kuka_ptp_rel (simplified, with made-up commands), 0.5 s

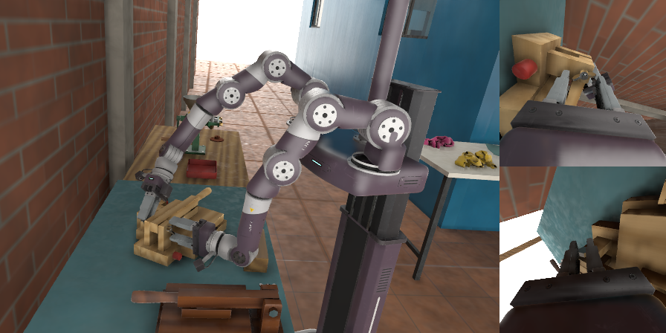R joints 8 60 53 34 -99 -39 -37, 596 -122 111, 41 57 -71, -47 -54 -70, 17. L joints -17 83 57 32 -25 -83 -80, 515 -49 104, 74 -67 0, 9 9 99, 50. Torso joints 873. Base. Camera 676 906 683, -34 -87 -35, -94 32 10

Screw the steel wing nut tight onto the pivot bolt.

R: GRIP(0.2)
L: PTP_REL {A1 0.82, A2 -0.97, A3 -3.44, A4 6.34, A5 -0.60, A6 -1.74, A7 61.12}
